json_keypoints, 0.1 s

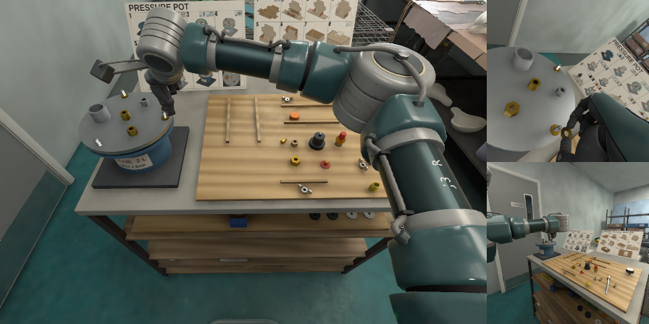R 572 186 185, 1 0 -100, 86 52 1, 6, tips 18 32 107, 18 61 108, 7 45 63, -10 42 56, -22 42 51. Base. Head 0 52. Camera 130 -1 539, 62 0 -79, 0 -100 0
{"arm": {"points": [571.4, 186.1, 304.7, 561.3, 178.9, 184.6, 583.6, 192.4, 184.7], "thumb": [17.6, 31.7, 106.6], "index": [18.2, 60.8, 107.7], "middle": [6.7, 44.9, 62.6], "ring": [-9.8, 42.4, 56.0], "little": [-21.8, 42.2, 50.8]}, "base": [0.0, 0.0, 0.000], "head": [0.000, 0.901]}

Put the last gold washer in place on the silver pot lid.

{"arm": {"points": [544.6, 230.4, 316.4, 537.9, 224.8, 196.3, 553.2, 237.7, 196.5], "thumb": [17.7, 37.2, 103.8], "index": [19.4, 54.5, 105.0], "middle": [6.7, 45.0, 62.5], "ring": [-9.9, 42.2, 56.2], "little": [-21.0, 41.4, 51.4]}}
